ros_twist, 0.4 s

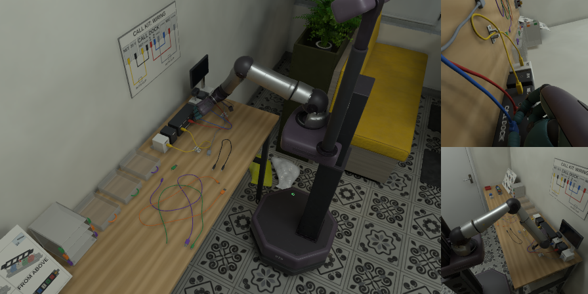R 674 42 862, 62 22 -75, -6 97 24, 4, tips 16 33 106, 18 59 109, 7 45 62, -10 43 55, -22 42 50. Base. Camera -123 1251 2112, 32 -62 -72, -88 -47 0

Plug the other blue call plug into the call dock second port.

twist: {linear: {x: 0.016, y: 0.000, z: 0.001}, angular: {x: -0.03, y: -0.01, z: 0.07}}
gripper: {position: 0.000}
thumb: {thumb_x: 0.000, thumb_y: 0.000, thumb_z: 0.000}
index: {index_x: 0.000, index_y: 0.000, index_z: 0.000}
middle: {middle_x: 0.000, middle_y: 0.000, middle_z: 0.000}
ring: {ring_x: 0.000, ring_y: 0.000, ring_z: 0.000}
little: {little_x: 0.000, little_y: 0.000, little_z: 0.000}
cmd_vel: {linear: {x: 0.000, y: 0.000}, angular: {z: 0.000}}
